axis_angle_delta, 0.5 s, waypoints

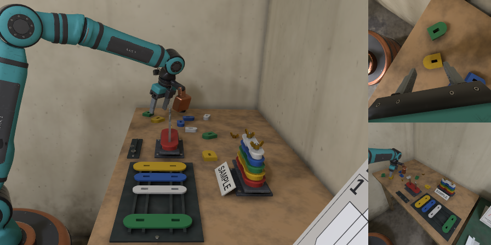R 514 510 64, -28 17 -94, 52 86 0, 68. Camera 830 -779 465, -15 93 -33, 99 17 3

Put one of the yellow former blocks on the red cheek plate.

position: -0.5 1.1 -4.8; rotation: 0.71 0.10 -0.70 0.4
